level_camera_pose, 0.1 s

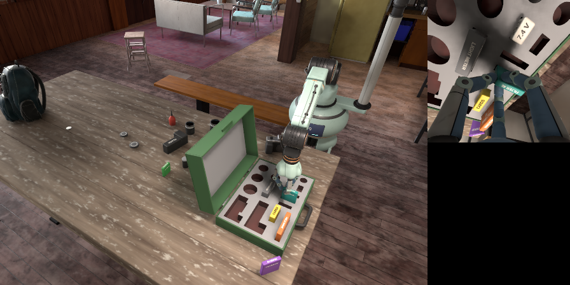R 296 821 785, 2 100 -2, 85 -2 -52, 11, tips 0 -12 146, 12 7 146, -12 7 146. Base. Camera 921, 1 60 80, 100 -1 0
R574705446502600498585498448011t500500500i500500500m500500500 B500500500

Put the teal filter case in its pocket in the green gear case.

R574707446502600498585498448000t500506497i485495492m516495491
